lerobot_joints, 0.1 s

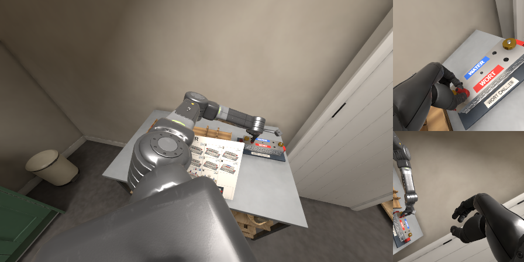R joints 100 43 -69 95 -53 46 133, 481 -29 582, 38 55 -74, -9 82 56, 14, tips 15 32 124, 24 61 126, 6 61 125, -10 40 66, -21 39 60. L joints 64 58 -86 82 37 -58 86, 548 437 106, 4 -1 -100, -76 -65 -3, 0, tips 18 -36 124, 18 -58 126, 6 -45 63, -10 -43 56, -22 -42 51. Torso joints 366. Base. Head 67 44. Camera 26 77 702, 27 66 -70, 92 -39 0
{"right_j1.pos": 100.0, "right_j2.pos": 43.5, "right_j3.pos": -69.3, "right_j4.pos": 94.9, "right_j5.pos": -52.6, "right_j6.pos": 45.6, "right_j7.pos": 132.7, "right_grip.pos": 14, "right_thumb_x.pos": 15.3, "right_thumb_y.pos": 32.4, "right_thumb_z.pos": 124.4, "right_index_x.pos": 24.2, "right_index_y.pos": 60.9, "right_index_z.pos": 125.8, "right_middle_x.pos": 6.2, "right_middle_y.pos": 61.5, "right_middle_z.pos": 125.0, "right_ring_x.pos": -9.9, "right_ring_y.pos": 40.5, "right_ring_z.pos": 65.9, "right_little_x.pos": -21.0, "right_little_y.pos": 38.8, "right_little_z.pos": 59.8, "left_j1.pos": 64.4, "left_j2.pos": 57.5, "left_j3.pos": -86.3, "left_j4.pos": 82.0, "left_j5.pos": 37.2, "left_j6.pos": -58.3, "left_j7.pos": 85.7, "left_grip.pos": 0, "left_thumb_x.pos": 17.8, "left_thumb_y.pos": -36.5, "left_thumb_z.pos": 124.3, "left_index_x.pos": 18.2, "left_index_y.pos": -57.8, "left_index_z.pos": 125.5, "left_middle_x.pos": 6.3, "left_middle_y.pos": -44.9, "left_middle_z.pos": 62.7, "left_ring_x.pos": -10.1, "left_ring_y.pos": -43.2, "left_ring_z.pos": 55.6, "left_little_x.pos": -21.9, "left_little_y.pos": -41.6, "left_little_z.pos": 50.9, "t1.pos": 366.4, "forward.pos": 0.0, "left.pos": 0.0, "turn_left.pos": 0.0, "pan.pos": 67.1, "tilt.pos": 44.4}

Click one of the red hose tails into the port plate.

{"right_j1.pos": 100.0, "right_j2.pos": 43.5, "right_j3.pos": -69.3, "right_j4.pos": 94.9, "right_j5.pos": -52.6, "right_j6.pos": 45.6, "right_j7.pos": 132.7, "right_grip.pos": 14, "right_thumb_x.pos": 15.3, "right_thumb_y.pos": 32.5, "right_thumb_z.pos": 124.4, "right_index_x.pos": 24.2, "right_index_y.pos": 60.9, "right_index_z.pos": 125.8, "right_middle_x.pos": 6.2, "right_middle_y.pos": 61.5, "right_middle_z.pos": 125.0, "right_ring_x.pos": -10.0, "right_ring_y.pos": 40.7, "right_ring_z.pos": 66.1, "right_little_x.pos": -20.7, "right_little_y.pos": 38.8, "right_little_z.pos": 59.8, "left_j1.pos": 64.1, "left_j2.pos": 57.5, "left_j3.pos": -86.4, "left_j4.pos": 81.8, "left_j5.pos": 37.0, "left_j6.pos": -58.0, "left_j7.pos": 85.9, "left_grip.pos": 0, "left_thumb_x.pos": 19.9, "left_thumb_y.pos": -52.7, "left_thumb_z.pos": 118.3, "left_index_x.pos": 18.8, "left_index_y.pos": -41.6, "left_index_z.pos": 119.4, "left_middle_x.pos": 6.3, "left_middle_y.pos": -45.0, "left_middle_z.pos": 62.7, "left_ring_x.pos": -10.2, "left_ring_y.pos": -43.5, "left_ring_z.pos": 55.3, "left_little_x.pos": -21.3, "left_little_y.pos": -41.0, "left_little_z.pos": 51.0, "t1.pos": 366.4, "forward.pos": 0.0, "left.pos": 0.0, "turn_left.pos": 0.0, "pan.pos": 67.1, "tilt.pos": 44.3}
